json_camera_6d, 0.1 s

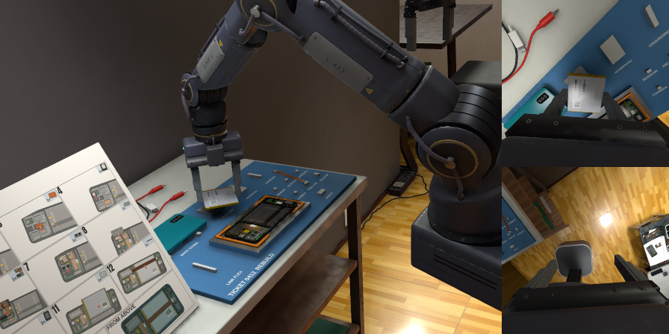R 403 -286 1313, 10 92 39, 82 -30 49, 110. L -65 52 1181, 10 92 39, 98 -17 14, 67. Base. Camera 557, -10 -91 -39
{"right": {"position": [0.403, -0.286, 1.313], "rotation": [-0.565, -0.268, 0.780, 0.818, -0.301, 0.490], "gripper": 0.110}, "left": {"position": [-0.065, 0.052, 1.181], "rotation": [-0.193, -0.368, 0.910, 0.976, -0.165, 0.140], "gripper": 0.067}, "base": [0.000, 0.000, 0.000]}

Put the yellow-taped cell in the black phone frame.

{"right": {"position": [0.403, -0.286, 1.313], "rotation": [-0.566, -0.269, 0.779, 0.818, -0.300, 0.490], "gripper": 0.110}, "left": {"position": [-0.049, 0.055, 1.171], "rotation": [-0.559, -0.272, 0.783, 0.823, -0.296, 0.484], "gripper": 0.064}, "base": [0.000, 0.000, 0.000]}
